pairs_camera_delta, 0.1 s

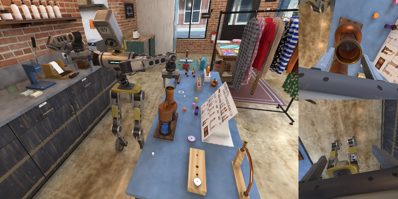R -450 -212 1002, 4 86 51, -97 -8 22, 110. L 147 -94 1033, 4 86 52, 98 8 -20, 66. Base. Camera 751, -4 -86 -51

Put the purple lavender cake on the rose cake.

L: position x=+0 y=-3 z=-2 | base forward=+0 left=+0 turn_left=+0.0
